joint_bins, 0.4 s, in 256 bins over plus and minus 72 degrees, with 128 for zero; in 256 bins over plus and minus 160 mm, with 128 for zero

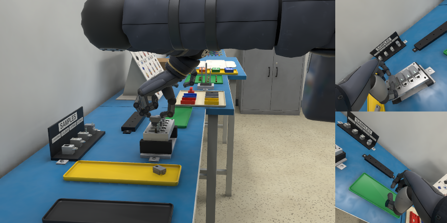R joints 69 69 -70 107 70 -57 21, 554 -305 109, 0 0 -100, 94 33 0, 6, tips 17 32 107, 18 62 108, 7 43 74, -10 40 66, -22 39 59. L joints 90 15 -100 111 52 -96 116, 486 1 87, 1 -3 -100, -95 -31 0, 13, tips 18 -27 107, 17 -65 108, 7 -45 63, -10 -43 56, -22 -42 51. Torso joints 686. Base. Camera 73 739 331, 44 -86 -26, -89 -45 -1

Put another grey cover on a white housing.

128 128 128 128 128 128 128 15 128 128 128 128 128 128 128 128 128 128 128 128 128 128 128 127 130 129 129 127 130 129 0 128 128 128 128 128 128 128 128 128 128 128 128 128 128 128 128 128 128 128
